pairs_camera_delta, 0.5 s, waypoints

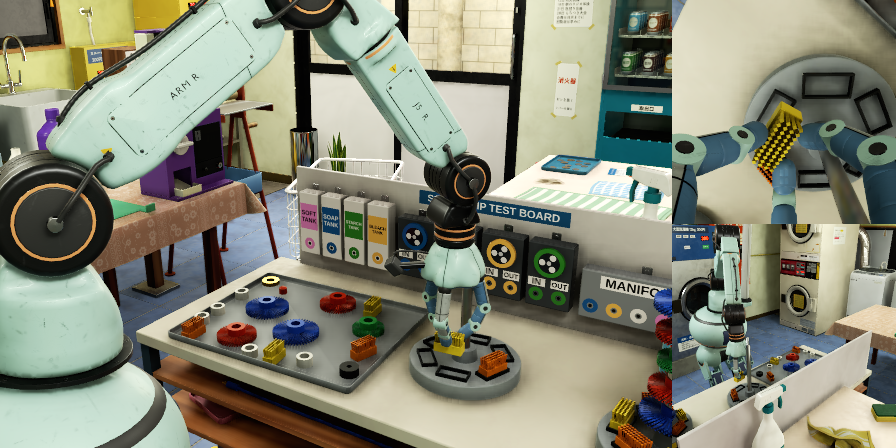R 177 165 1067, 3 93 36, 44 -33 83, 25, tips 0 -22 146, 17 10 146, -17 10 146. Base. Camera 1359, -2 -95 -33

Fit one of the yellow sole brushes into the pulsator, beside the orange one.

position x=+6 y=+2 z=-3 rotation rx=-0.2 ry=-0.2 rz=-0.4 grip=-15 thumb thumb_x=+0 thumb_y=+6 thumb_z=-2 index index_x=+0 index_y=-4 index_z=-1 middle middle_x=+1 middle_y=-4 middle_z=-1 | base forward=+0 left=+0 turn_left=+0.0
